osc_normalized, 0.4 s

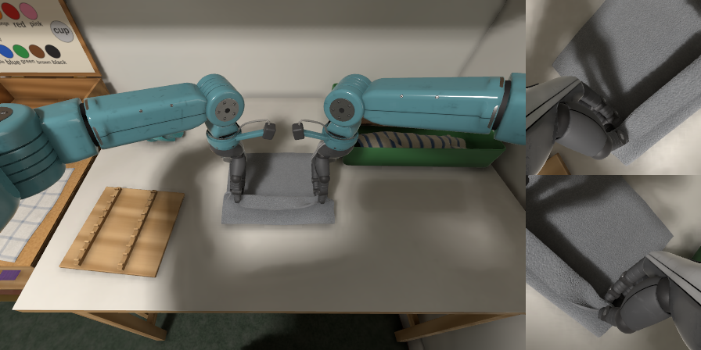R 477 -129 51, -65 0 -76, 76 0 -65, 3, tips 16 39 124, 20 57 125, 5 57 124. L 478 57 50, -66 0 -76, -76 1 66, 2, tips 17 -40 123, 21 -56 124, 4 -57 124. Base. Head 0 52. Camera 166 0 520, 62 0 -78, 0 -100 0

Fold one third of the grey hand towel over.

[0.034, 0.002, -0.057, 0.001, 0.096, 0.001, 1.00, 0.000, 0.000, 0.000, -0.001, -0.006, -0.001, 0.000, 0.000, 0.000, 0.032, 0.000, -0.057, 0.006, 0.100, 0.000, 1.00, 0.000, 0.000, 0.000, 0.000, 0.000, 0.000, 0.000, 0.000, 0.000, 0.000, 0.000, 0.000, 0.000, 0.000]
